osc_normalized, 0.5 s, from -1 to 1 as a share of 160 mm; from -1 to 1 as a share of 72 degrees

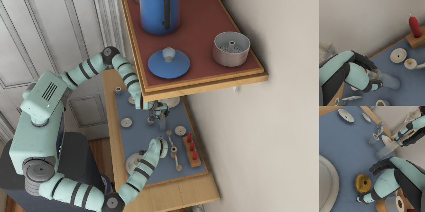R 577 -18 42, 0 0 -100, 17 99 0, 60, tips 13 3 105, 20 76 106, 5 76 105. L 602 129 118, 0 0 -100, -85 -52 1, 25, tips 13 -20 104, 20 -57 105, 6 -58 105. Base. Camera 571 -737 1273, 1 63 -78, 100 -5 -3

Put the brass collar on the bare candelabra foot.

[0.000, -0.001, -0.085, 0.000, 0.000, 0.000, -0.48, 0.000, 0.006, -0.001, 0.000, -0.007, 0.000, 0.000, -0.010, 0.000, 0.000, 0.000, 0.000, 0.000, 0.000, 0.000, 0.74, 0.000, 0.000, 0.000, 0.000, 0.000, 0.000, 0.000, 0.000, 0.000, 0.000, 0.000, 0.000]
